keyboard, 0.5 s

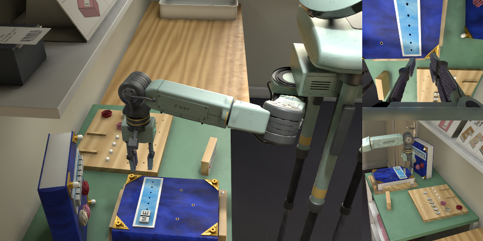R -117 734 818, 0 100 -1, -99 0 12, 34. Base. Camera 867, 0 58 81, 100 1 0

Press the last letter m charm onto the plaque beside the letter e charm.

> a17 w139
